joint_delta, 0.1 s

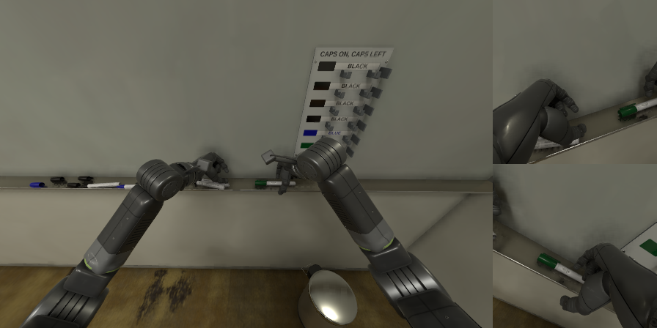R joints 70 19 -33 104 28 -99 43, 624 -109 838, 10 15 -98, 99 -2 10, 34, tips 15 13 125, 15 81 126, 6 43 74, -10 40 66, -21 39 60. L joints 61 24 -30 107 34 -68 48, 643 69 856, 29 -53 -80, -94 1 -34, 13, tips 15 -27 125, 15 -66 125, 6 -44 74, -10 -40 66, -22 -39 59. Torso joints 123. Base. Head 0 21. Camera 225 0 1206, 81 0 -59, 0 -100 0

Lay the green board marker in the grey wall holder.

R503500501487499517489486t500510500i500489500m500500499r500500500l500500500 Lt500500500i500500500m500500499r500500500l500500500 B500500500
